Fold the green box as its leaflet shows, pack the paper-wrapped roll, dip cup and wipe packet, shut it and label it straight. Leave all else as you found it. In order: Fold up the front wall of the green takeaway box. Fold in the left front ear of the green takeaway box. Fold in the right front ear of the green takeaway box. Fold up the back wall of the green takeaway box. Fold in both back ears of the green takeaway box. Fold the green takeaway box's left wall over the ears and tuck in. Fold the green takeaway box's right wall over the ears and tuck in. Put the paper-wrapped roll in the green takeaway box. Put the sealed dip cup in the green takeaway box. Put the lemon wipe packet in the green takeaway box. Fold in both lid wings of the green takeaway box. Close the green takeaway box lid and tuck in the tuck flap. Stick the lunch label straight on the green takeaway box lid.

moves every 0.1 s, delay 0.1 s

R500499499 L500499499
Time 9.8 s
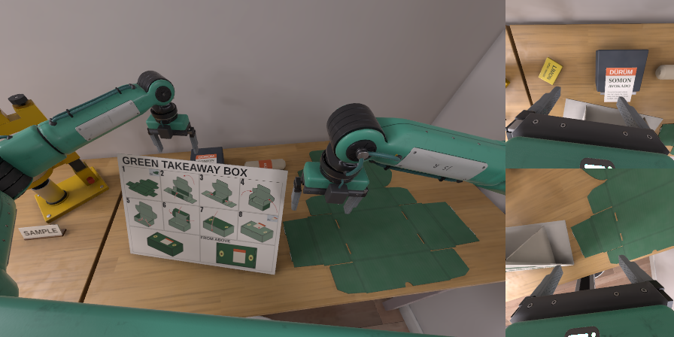C548 R538604319500600500600500493110e629568308 L439618384500600500600500492110e374574318

R500498499 L500498499
R501494499e500496500 L501494499e502495502
R501489498e500490499 L501488499e502490502
R500484498e500485500 L500483498e502485501
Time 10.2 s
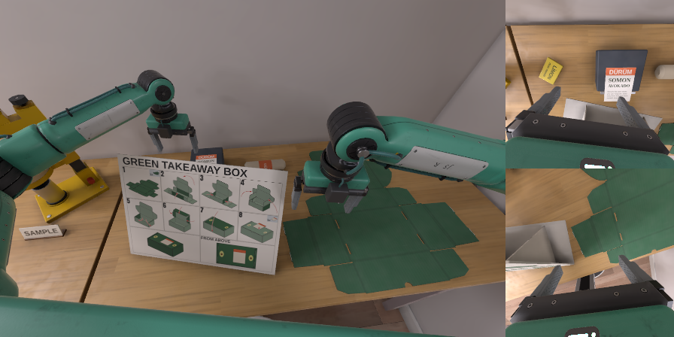C548 R539603319500600500600500493110e629568308 L439618384500600500600500492110e374574318

R500480499e500481500 L500480498e502481501
R500477499e500479500 L500476499e502479502
R500473499e500477501 L501472499e502478502
R501475499e500478501 L501475499e502479502
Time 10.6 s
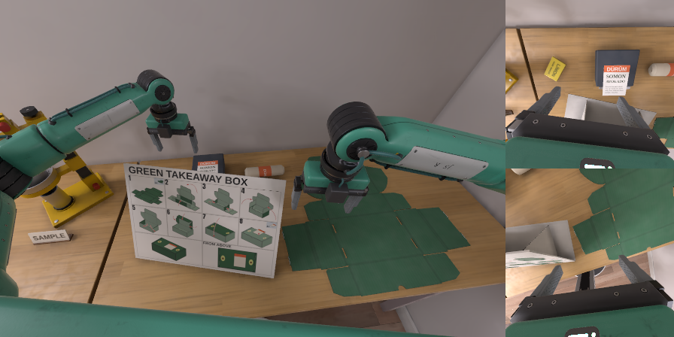C548 R538603319500600500600500493110e629569308 L439617384500600500600500492110e374575318

R501479499e500481500 L501479499e502481502
R500483498e500484500 L500483498e502483501
R500481499e500482500 L500480499e502481501
R500479499e500480500 L500478499e502480501
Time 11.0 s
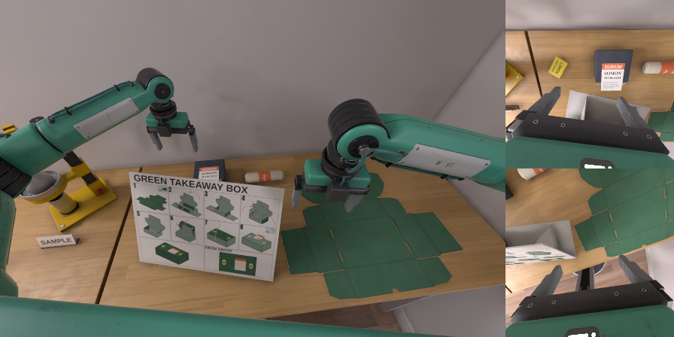C548 R538602319500600500600500493110e629568308 L439617383500600500600500492110e374575318

R500477499e500479500 L500477499e502479502
R500479498e500480500 L501479498e502480502
R501481498e500482500 L501480498e502482502
R501483499e500484500 L500483499e502484502
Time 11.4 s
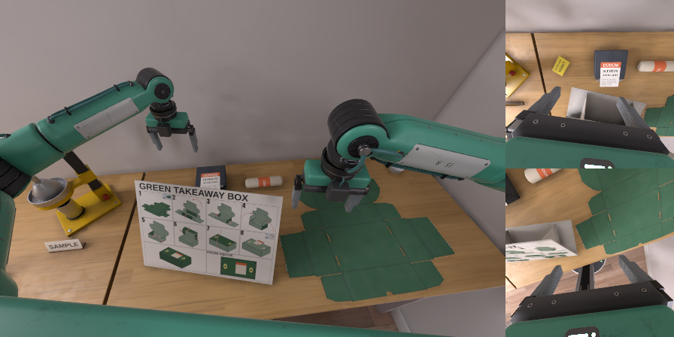C548 R538602319500600500600500493110e629568308 L439616383500600500600500492110e374574318

R500484499e500485500 L500484499e502486501
R500481499e500483500 L500481499e502483501
R500480498e500482500 L501480498e502481502
R500481498e500483500 L501481498e502482502
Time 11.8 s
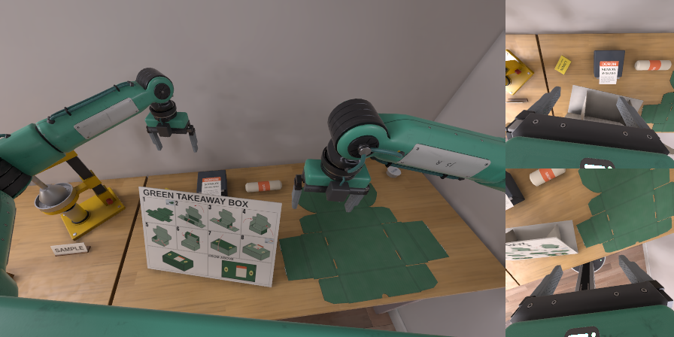C548 R538602319500600500600500493110e629568308 L439616383500600500600500492110e374575318

R501481499e500482500 L500480499e502482501
R501480499e500481499 L500480499e502482502
R500481499e500482500 L500480499e502482502
R500483498e500484500 L501483498e502484502
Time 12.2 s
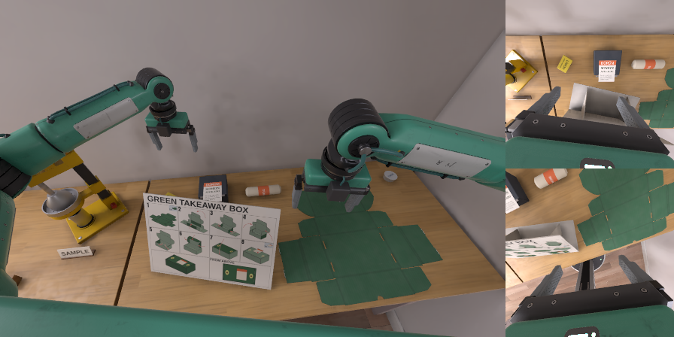C548 R539602319500600500600500493110e629568308 L439616383500600500600500492110e373574318

R500484498e500485500 L500483499e502485502
R501484499e500486500 L500484499e503485502
R501483499e500485500 L501483499e503484502
R500482499e500483500 L501482498e502484502
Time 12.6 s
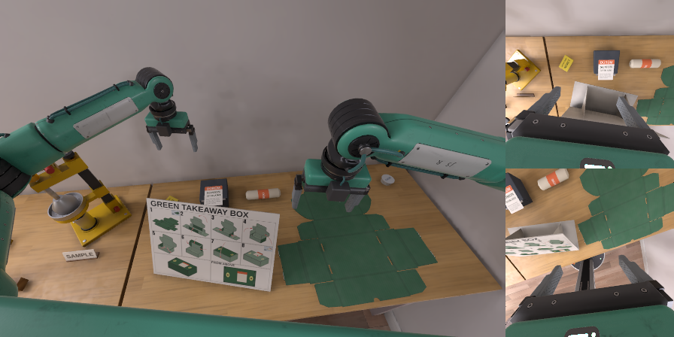C548 R539602319500600500600500493110e629568308 L439616383500600500600500492110e374574318

R500484498e500485500 L500484498e502485501
R500489498e500487499 L500488498e502485501
R500494498 L500493499
R501498499
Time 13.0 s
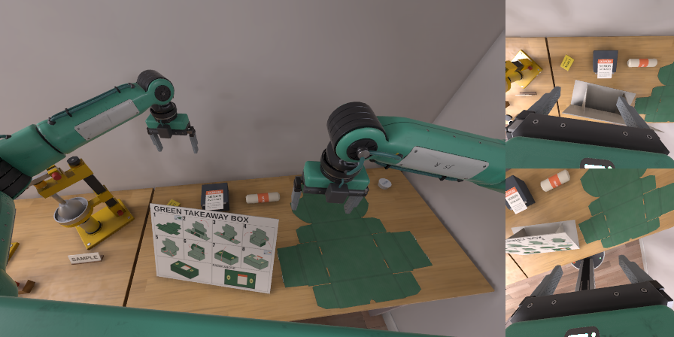C548 R538604319500600500600500493110e629568308 L439618383500600500600500492110e373575318

L501499499
hold
hold
hold
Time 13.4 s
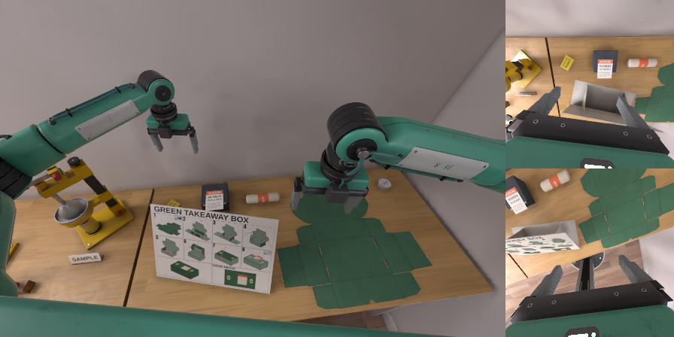C548 R539603319500600500600500493110e630568307 L439618383500600500600500492110e374574317

R499499498
R497500497499500502500
R493501495498501504500
R488502493496501506500
R483503490494501509500
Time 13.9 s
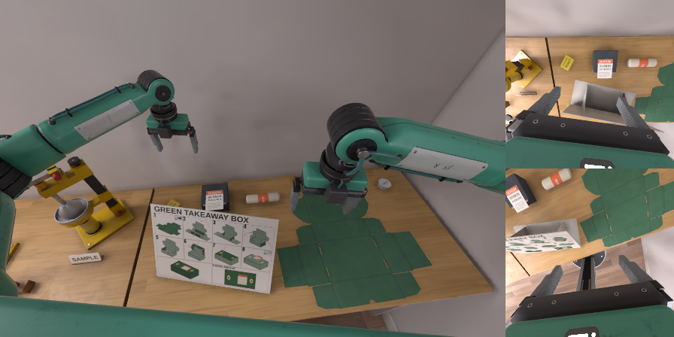C548 R537604318498600499600502492110e629569307 L439618383500600500600500492110e374574318

R478503488492502512500
R474502486491503514500
R470500484489503516500e494526497
R466497483487504518500e493530496
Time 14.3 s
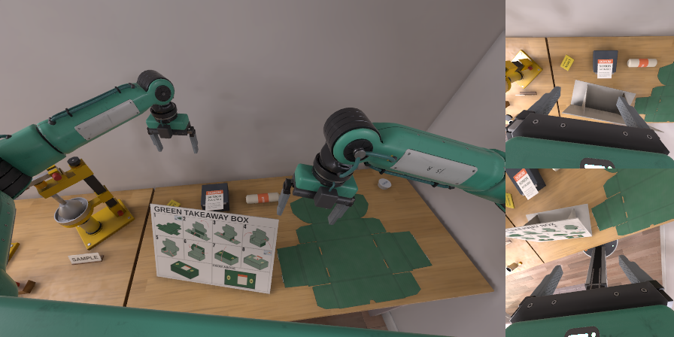C548 R528605314481597488598518488110e628575307 L439618383500600500600500492110e374574318

R464493483485506520500e494531494
R462489483483508522500e494533492
R461483484481509524500e493536489
R463478487479510525500e492538486
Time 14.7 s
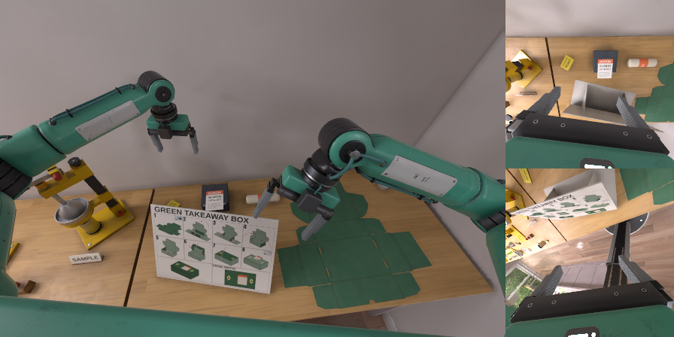C548 R512603307452583470587541474110e625588305 L439618383500600500600500492110e374574318

R465473492477512526500e491540483
R469468498475514526500e490541481
R474464505473515527500e489541477
R481463514472516527500e489541473
